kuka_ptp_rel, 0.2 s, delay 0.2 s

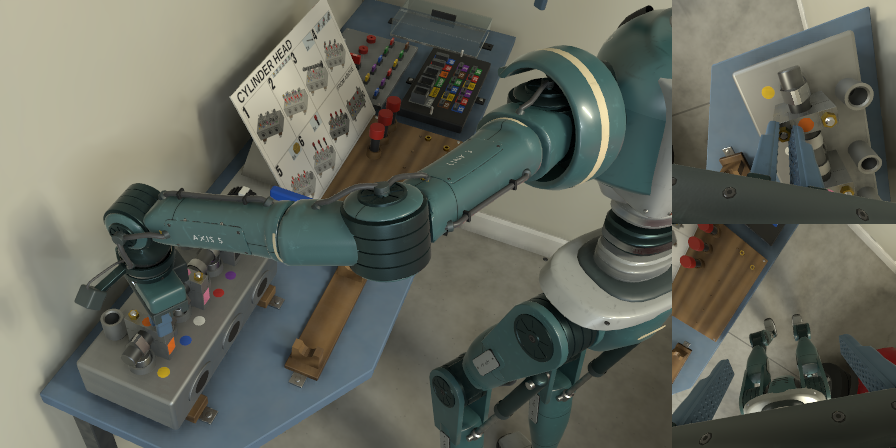R joints 120 32 -87 112 -59 97 -98, 342 -85 416, 0 0 -100, 0 -100 0, 110. L joints 77 112 -97 73 101 -73 -123, 154 729 167, -1 0 -100, 99 14 -1, 12. Torso joints 476. Base. Camera -415 815 942, 59 -37 -72, -47 -88 7

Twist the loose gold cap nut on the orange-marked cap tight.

L: PTP_REL {A1 -0.21, A2 -0.15, A3 0.11, A4 0.01, A5 -0.19, A6 -0.09, A7 -2.44}
L: GRIP(0.0)
